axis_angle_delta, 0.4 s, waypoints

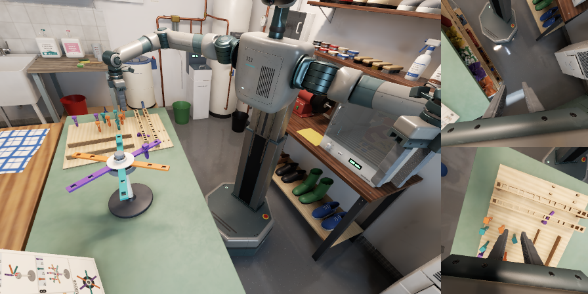R 469 -634 1028, 0 1 -100, 21 98 1, 35. L 362 551 1273, -1 0 -100, -70 71 1, 44. Base. Camera 912 448 1595, -63 -49 -60, -67 74 10

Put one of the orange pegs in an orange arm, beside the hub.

right position: -3.0 -9.6 -3.8; rotation: -0.14 -0.02 -0.99 3.4
left position: 0.0 0.0 0.0
base: 0.0 0.0 0.0
